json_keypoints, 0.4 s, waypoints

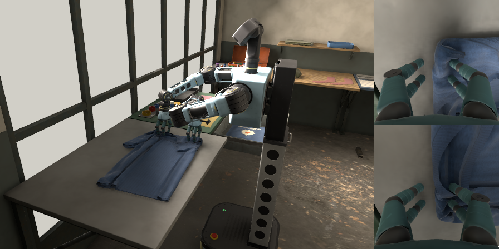R 543 -67 764, 1 12 -99, 3 99 12, 46, tips 19 -31 131, 19 31 131, -19 31 131, -19 -31 131. L 346 -59 763, 1 12 -99, 3 99 12, 46, tips 18 31 131, 19 -31 131, -19 -31 131, -19 31 131. Base. Camera -124 1372 1512, 31 -86 -40, -94 -35 3
{"right": {"points": [542.4, -81.7, 882.8, 542.0, -100.1, 759.7, 544.3, -34.7, 767.6], "thumb": [18.6, -31.4, 131.1], "index": [18.6, 30.7, 131.2], "middle": [-18.6, 31.2, 131.0], "ring": [-18.6, -31.2, 131.2]}, "left": {"points": [345.1, -73.5, 882.1, 346.9, -26.2, 766.9, 344.7, -92.0, 759.0], "thumb": [18.3, 31.5, 131.3], "index": [18.6, -31.1, 131.2], "middle": [-18.6, -31.0, 131.1], "ring": [-18.6, 31.2, 130.8]}, "base": [0.0, 0.0, 0.000]}

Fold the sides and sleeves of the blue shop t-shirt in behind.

{"right": {"points": [543.3, -80.5, 883.6, 542.2, -107.3, 761.3, 544.6, -36.1, 766.5], "thumb": [18.6, -33.4, 131.2], "index": [18.6, 33.0, 131.2], "middle": [-18.6, 33.5, 131.0], "ring": [-18.6, -33.5, 131.2]}, "left": {"points": [344.9, -72.0, 883.2, 346.1, -26.9, 766.3, 343.6, -99.0, 760.9], "thumb": [18.3, 33.5, 131.3], "index": [18.6, -33.8, 131.2], "middle": [-18.6, -33.1, 131.1], "ring": [-18.6, 33.5, 130.8]}, "base": [0.1, 0.4, 0.000]}
